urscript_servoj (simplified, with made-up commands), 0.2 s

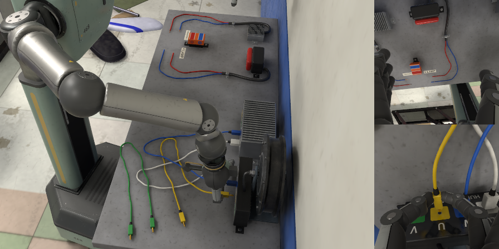R joints 102 37 -123 75 -56 13 31, 663 -295 901, 16 9 -98, -18 98 6, 5, tips 0 -12 143, 23 103 128, 0 11 145, -23 103 128. L joints -30 143 38 96 -79 43 -138, 519 326 1192, 0 0 -100, 0 -100 0, 126, tips 0 76 145, 23 -74 147, 0 -74 147, -23 -74 147. Torso joints 746. Base. Camera 797 -948 1899, -23 64 -73, 94 35 1
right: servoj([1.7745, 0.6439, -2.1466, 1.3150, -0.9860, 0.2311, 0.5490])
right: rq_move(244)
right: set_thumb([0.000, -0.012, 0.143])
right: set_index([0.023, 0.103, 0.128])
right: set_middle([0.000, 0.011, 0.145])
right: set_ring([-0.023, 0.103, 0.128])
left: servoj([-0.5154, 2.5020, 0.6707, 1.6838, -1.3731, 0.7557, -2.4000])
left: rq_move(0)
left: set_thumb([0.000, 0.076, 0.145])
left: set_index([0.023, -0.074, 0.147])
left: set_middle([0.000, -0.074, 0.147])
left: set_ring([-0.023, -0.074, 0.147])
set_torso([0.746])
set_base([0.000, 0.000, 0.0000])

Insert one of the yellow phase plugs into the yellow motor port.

right: servoj([1.7687, 0.6312, -2.1451, 1.2902, -0.9824, 0.2365, 0.5426])
right: rq_move(255)
right: set_thumb([0.000, 0.025, 0.117])
right: set_index([0.023, 0.104, 0.128])
right: set_middle([0.000, -0.039, 0.099])
right: set_ring([-0.023, 0.104, 0.128])
left: servoj([-0.5163, 2.5025, 0.6704, 1.6826, -1.3727, 0.7556, -2.4005])
